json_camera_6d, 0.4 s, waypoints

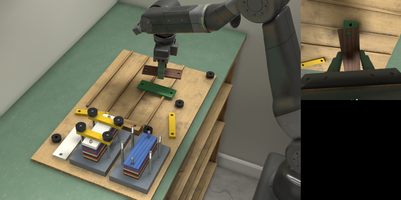R 39 -98 1473, -3 74 67, 18 -65 74, 44. Base. Camera 1008, 3 -75 -66
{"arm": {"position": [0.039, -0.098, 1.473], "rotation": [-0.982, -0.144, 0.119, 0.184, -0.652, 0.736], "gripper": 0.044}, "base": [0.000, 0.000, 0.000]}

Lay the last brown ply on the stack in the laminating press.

{"arm": {"position": [0.018, -0.050, 1.367], "rotation": [-0.967, 0.150, -0.206, -0.253, -0.649, 0.717], "gripper": 0.033}, "base": [0.000, 0.000, 0.000]}
